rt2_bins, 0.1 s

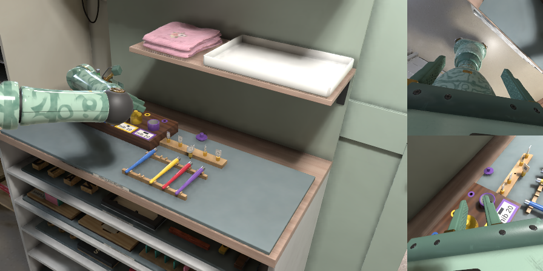R 537 -474 986, 28 -81 -52, -94 -33 0, 30. L 349 -1 1213, 0 0 -100, 0 -100 0, 110. Base. Camera -634 -789 1609, 85 7 -52, 11 -99 5

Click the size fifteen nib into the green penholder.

0 120 111 125 136 130 120 184 128 128 128 128 128 128 0 128 128 128
